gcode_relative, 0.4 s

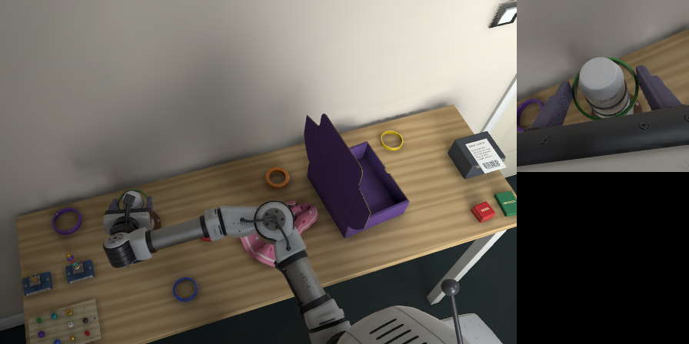R 824 378 149, 85 -15 -51, -19 -98 -1, 82. Base. Camera 77 261 1359, 52 -17 -84, -28 -96 2

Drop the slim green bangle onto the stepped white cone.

G91 G1 X0.4 Y0.5 Z-61.2 A0.0 B0.0 C0.0 S70.0
